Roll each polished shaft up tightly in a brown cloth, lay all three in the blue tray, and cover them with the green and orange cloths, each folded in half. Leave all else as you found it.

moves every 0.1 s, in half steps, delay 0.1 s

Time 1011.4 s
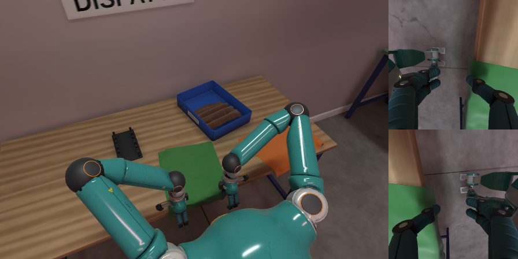C547 R539738374503600492536492407048t500467645i512532647m488532647e598651412 L489738354503600493463508593048t500533645i512468647m488468647e433634334

R500492500 L500490500
R499480502 L500480500
R499470502 L500470500
R499466502e509478489 L500466503
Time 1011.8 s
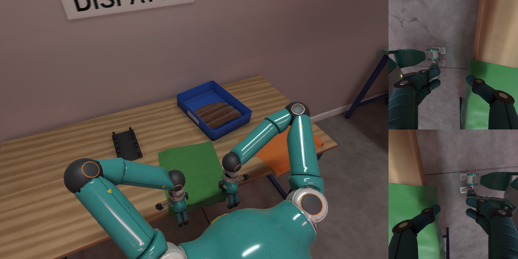C547 R539735374503600492536492407048t500467645i512532647m488532647e599649412 L489735354503600493463507593048t500533645i512468647m488468647e432633332

R498460506e509474487 L500462506e489496479
R496456507 L499458507e483504480
R495456509 L498458509e486502480
R494454510503500500500 L498454511
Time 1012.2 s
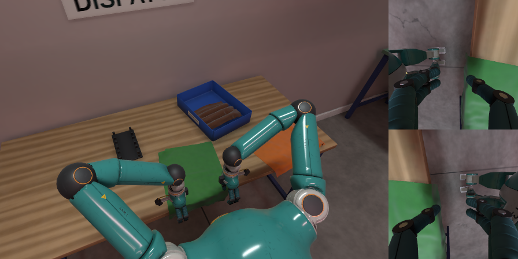C547 R539726375503600492536492407048t500467645i512532647m488532647e602644409 L489727355503600493463507593048t500533645i512468647m488468647e429632327

R492454512504500501500 L498454514502500501500
R491452516506500502500 L497454519506500502500e495494485
R490454520507500501500 L496454523506500502500e492500488
R486454525507500501500 L495454527506500502500e494502492
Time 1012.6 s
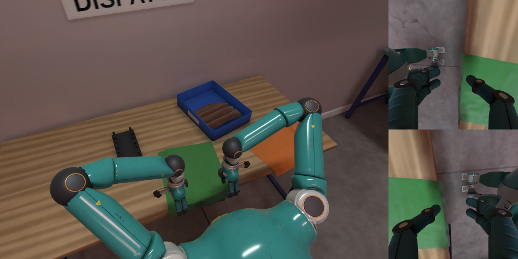C547 R537715378501600496537495407048t500467645i512532647m488532647e604639406 L489716359502600496463504593048t500533645i512468647m488468647e428631323

R482454529506500502500 L494454534506500502500e493508499
R481454534506500502500 L493454539507500504500e497506503
R478456540506500502500 L491458543506500502500
R477460541506500502500 L492460546506500502500
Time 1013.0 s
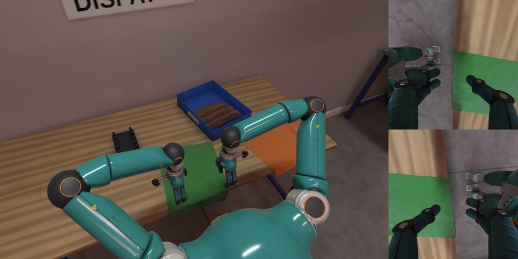C547 R533705384500600500537500407048t500467645i512532647m488532647e605637405 L487706366500600501463499593048t500533645i512468647m488468647e428632323

R474462544509500502500 L492460549507500504500
R475464547509500502500e488488495 L492464552507500504500
R475468547506500502500e486490495 L491468553506500502500
R473472548506500502500e486494498 L491472553506500502500
